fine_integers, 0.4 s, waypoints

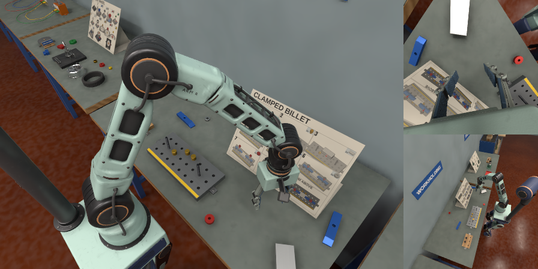R 404 -235 129, 0 1 -100, -87 49 0, 76. Base. Camera 13 -418 869, 43 54 -73, 73 -68 -7
40395,-23518,12899,-15879,27057,51,7568,0,0,0

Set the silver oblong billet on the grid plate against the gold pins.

33381,-35811,7166,-10149,29666,-44,7565,-1,2,0
